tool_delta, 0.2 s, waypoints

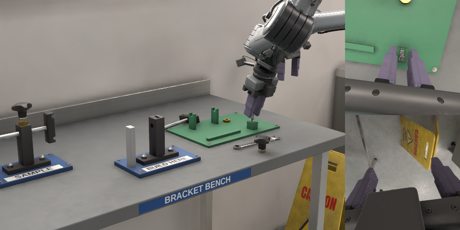R 456 500 2246, 0 100 0, 68 0 74, 94. L 242 494 1706, -20 95 25, 79 1 61, 21. Base. Camera 557, 0 28 96, 100 1 0

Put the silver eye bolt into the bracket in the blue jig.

R500500500 L499500504500500500500 B500500500
